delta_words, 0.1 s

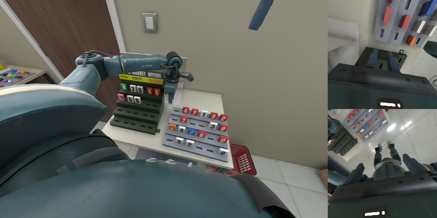R 158 19 126, 0 100 0, 80 0 -60, 110. L 40 404 449, 1 100 -1, -26 -1 -97, 27. Base. Head 37 47. Camera 558, 0 73 68, 100 0 0

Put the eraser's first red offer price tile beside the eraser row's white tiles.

R right 0 L right 48 down 4 near 9 tipright 1 B500500500 E499499
